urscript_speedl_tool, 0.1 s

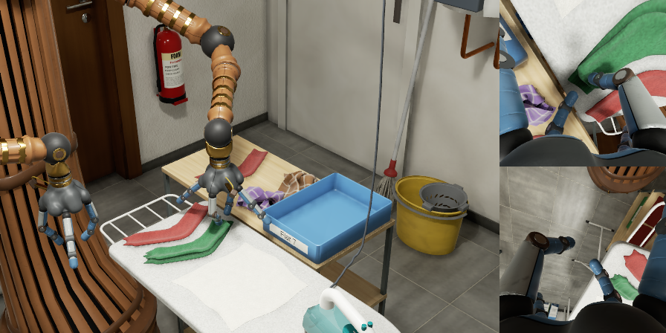R -516 1150 1546, 0 100 0, 96 0 26, 46, tips 0 -33 179, 146 0 158, 0 33 179, -146 0 157. L -106 1208 1721, 0 100 0, -41 0 -91, 34, tips 0 27 179, 146 0 158, 0 -27 179, -146 0 158. Base. Camera 2124, -1 52 86, 100 2 0

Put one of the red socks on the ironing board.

speedl(in_tool([0.000, 0.000, 0.000, 0.00, 0.00, 0.00]), a=5) # right
rq_move(196) # right
set_thumb([0.000, 0.000, 0.000]) # right
set_index([0.000, 0.000, 0.000]) # right
set_middle([0.000, 0.000, 0.000]) # right
set_ring([0.000, 0.000, 0.000]) # right
speedl(in_tool([-0.010, -0.052, -0.099, 0.00, 0.00, 0.00]), a=5) # left
rq_move(210) # left
set_thumb([0.000, 0.000, 0.000]) # left
set_index([0.000, 0.000, 0.000]) # left
set_middle([0.000, 0.000, 0.000]) # left
set_ring([0.000, 0.000, 0.000]) # left
set_base([0.000, 0.000, 0.00])
